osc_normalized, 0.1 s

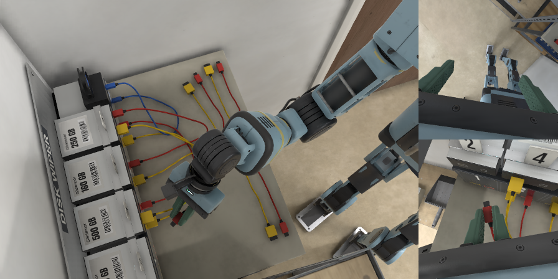R 545 -332 138, 56 6 -82, 12 -99 1, 15. L 292 199 385, 0 0 -100, 0 -100 0, 110. Camera 599 -167 1030, -23 -27 -93, -75 66 0

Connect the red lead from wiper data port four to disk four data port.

[-0.012, -0.076, 0.008, -0.006, -0.003, -0.193, 0.99, 0.000, 0.000, 0.000, 0.000, 0.000, 0.000, -1.00]
